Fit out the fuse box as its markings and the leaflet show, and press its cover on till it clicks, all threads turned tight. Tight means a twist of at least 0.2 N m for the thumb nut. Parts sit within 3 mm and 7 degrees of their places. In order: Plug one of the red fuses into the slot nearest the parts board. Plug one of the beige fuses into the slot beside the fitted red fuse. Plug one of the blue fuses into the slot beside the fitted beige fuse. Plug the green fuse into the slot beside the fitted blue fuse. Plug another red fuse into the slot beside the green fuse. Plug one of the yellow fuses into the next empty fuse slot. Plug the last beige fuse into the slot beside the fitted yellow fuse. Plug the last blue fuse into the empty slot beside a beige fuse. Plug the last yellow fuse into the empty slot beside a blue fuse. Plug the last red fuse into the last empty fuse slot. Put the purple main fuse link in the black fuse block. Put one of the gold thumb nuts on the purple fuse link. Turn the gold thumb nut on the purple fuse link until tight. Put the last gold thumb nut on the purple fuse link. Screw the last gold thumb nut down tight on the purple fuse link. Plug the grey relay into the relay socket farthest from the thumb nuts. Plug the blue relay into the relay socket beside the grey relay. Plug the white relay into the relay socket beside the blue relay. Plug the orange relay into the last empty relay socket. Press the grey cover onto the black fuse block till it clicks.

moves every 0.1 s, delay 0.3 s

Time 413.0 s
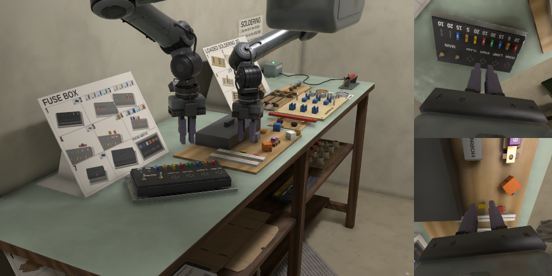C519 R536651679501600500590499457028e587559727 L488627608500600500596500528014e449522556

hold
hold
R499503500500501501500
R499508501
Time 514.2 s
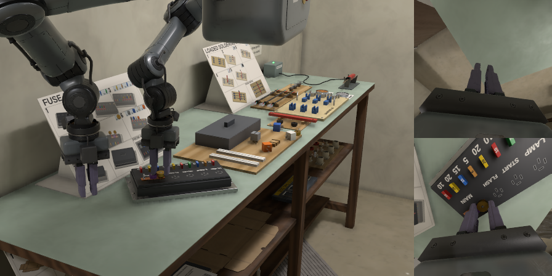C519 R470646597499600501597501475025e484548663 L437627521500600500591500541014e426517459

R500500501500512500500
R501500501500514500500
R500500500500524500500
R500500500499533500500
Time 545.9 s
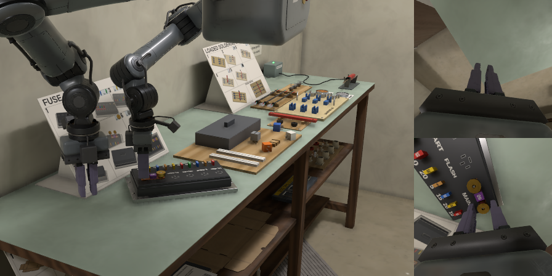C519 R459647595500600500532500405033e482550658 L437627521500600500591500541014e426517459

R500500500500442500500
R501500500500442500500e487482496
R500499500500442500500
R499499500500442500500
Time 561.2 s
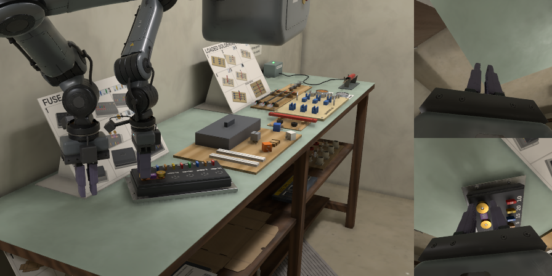C519 R459646595500600501461499592033e466527650 L437627521500600500591500541014e426517459

R500500500500442499500e501501502
R500500500500442500500e500500500
R500500500500442500500e498497498
R500500500500442500500
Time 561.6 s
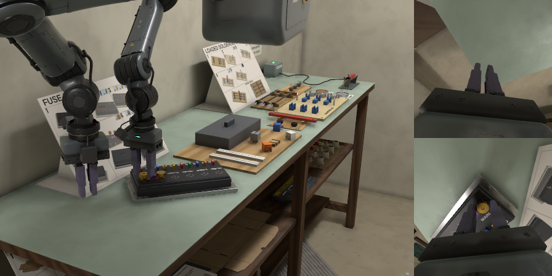C519 R459647594500600500404500528033e467528650 L437627521500600500591500541014e426517459

R500500500500451500467
R500499500500474500500
R500500500500492499500
hold
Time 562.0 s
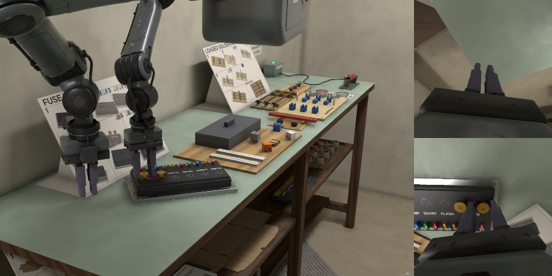C519 R459647595500600500417500445033e465526648 L437627521500600500591500541014e426517459

hold
hold
R500500500500510500500
R500500500500532500500e512520516
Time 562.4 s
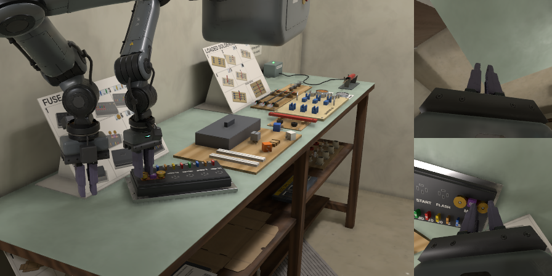C519 R459647594500600500426500433023e464523646 L437627521500600500591500541014e426517459

R500500500500551500500
R500500500500558501500
R500500500500558501500
R500500500500558501500
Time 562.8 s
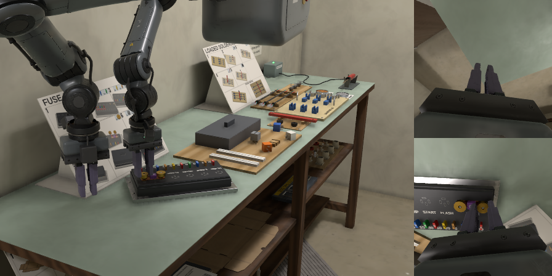C519 R459647594500600500408500460023e466527649 L437627521500600500591500541014e426517459

R499500500500558501500
R499500500500558501500
R499500500500558501500
R499500500500558501500e510513505
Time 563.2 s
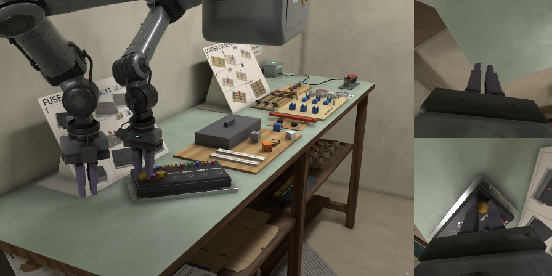C519 R459647594500600501417500556023e474539656 L437627521500600500591500541014e426517459

R499499500500558501500
R499499501500559501500
R499499501500558501500
R499499501500558501500
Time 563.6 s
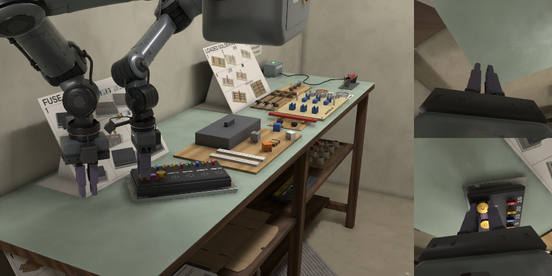C519 R459647594500600501479499598023e477544657 L437627521500600500591500541014e426517459

R499499501500558500500e511512501
R499499501499558500500e507507501
R499499501500558501500e500499501
R499499501500559501500e499499500
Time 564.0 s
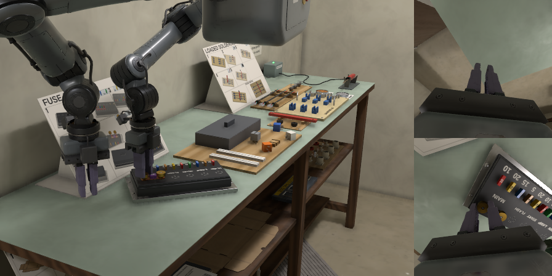C519 R459647594500600501571499570023e484552658 L437627521500600500591500542014e426517459

R499499502500558500500e499499500
R499499502500558500500e499499500
R499499502501558500500e500500500
R500499502501558500500e499498500
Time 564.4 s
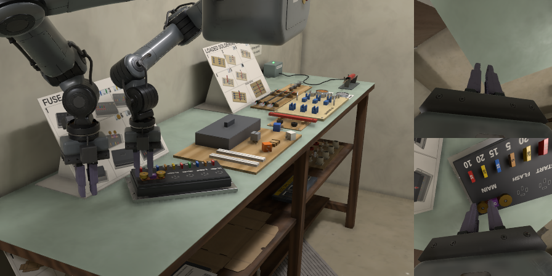C519 R459647594500600500599500489023e484553659 L437627521500600500591500541014e426517459

R500499501500558500500e500500500
R500499501500559500500e499499500
R500499501500558500500e502502500
R500499501500558500500
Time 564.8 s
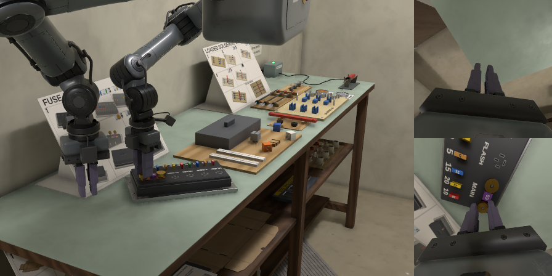C519 R459647594500600500564500423023e484553658 L437627521500600500591500541014e426517459

R500499501500549500500
R500499501500526500500
hold
R500499501500501500500
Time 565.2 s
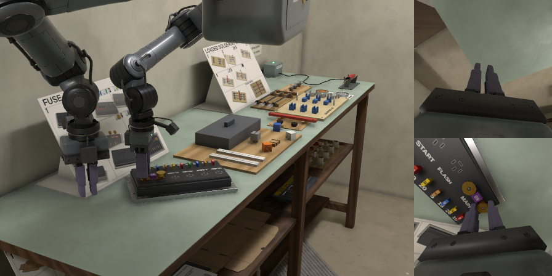C519 R459647594500600500482500402023e486555658 L437627521500600500591500541014e426517459

hold
hold
R500499501500500500510
hold
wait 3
